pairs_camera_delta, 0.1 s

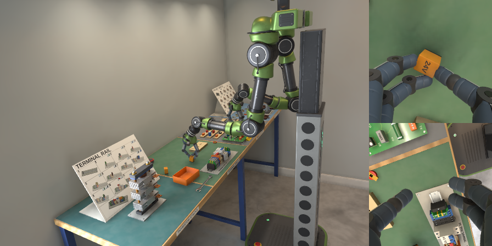R 348 -4 1849, 10 95 31, 70 15 -69, 45, tips 0 -31 146, 12 31 147, -12 30 147. L 44 210 1733, 10 95 30, -97 3 24, 9, tips 0 13 142, 12 -23 148, -12 -4 141. Base. Camera 779, -10 -95 -31

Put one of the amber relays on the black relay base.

R: position x=+0 y=+0 z=+0 rotation rx=-0.1 ry=+0.0 rz=+0.0 thumb thumb_x=+0 thumb_y=+0 thumb_z=+0 index index_x=+0 index_y=+1 index_z=+0 middle middle_x=+0 middle_y=-1 middle_z=+0 | L: position x=-1 y=-13 z=-4 rotation rx=+0.0 ry=+0.1 rz=+0.1 grip=-9 thumb thumb_x=+0 thumb_y=-11 thumb_z=-4 index index_x=+0 index_y=+23 index_z=-9 middle middle_x=+0 middle_y=+0 middle_z=+1 | base forward=+0 left=+0 turn_left=+0.0
